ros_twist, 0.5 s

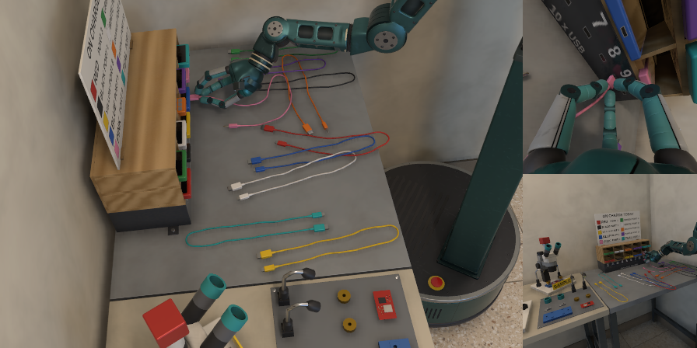R 596 284 46, 76 53 -39, 65 -60 46, 10, tips 0 -12 152, 13 8 153, -10 6 152. Base. Camera -121 1105 1058, 35 -51 -78, -86 -50 -6

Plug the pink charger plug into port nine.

twist: {linear: {x: 0.016, y: 0.005, z: 0.002}, angular: {x: 0.00, y: 0.00, z: 0.00}}
gripper: {position: 0.010}
thumb: {thumb_x: 0.000, thumb_y: 0.000, thumb_z: 0.000}
index: {index_x: 0.000, index_y: 0.000, index_z: 0.000}
middle: {middle_x: 0.000, middle_y: 0.000, middle_z: 0.000}
cmd_vel: {linear: {x: 0.000, y: 0.000}, angular: {z: 0.000}}
